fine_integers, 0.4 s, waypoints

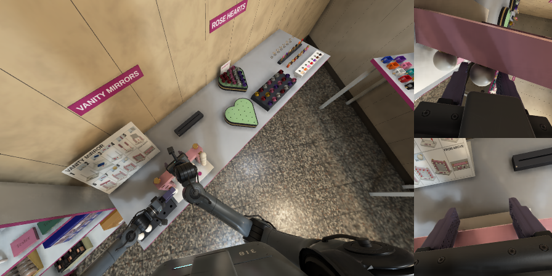R 411 131 279, 51 35 -78, 57 -83 0, 80. L 264 185 132, 60 -73 -34, 22 -26 94, 48. Base. Head -10 68. Camera 216 -10 988, 37 -6 -93, -17 -98 0
41098,13140,27908,-26714,-8274,-9309,7974,26398,18531,13193,18329,6563,4624,4785,0,0,0,-1754,11878

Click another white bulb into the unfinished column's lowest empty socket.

40768,12908,27428,-26780,-8312,-9188,7972,24541,20547,14150,18346,6576,4626,4785,18,8,-2,-1732,11871
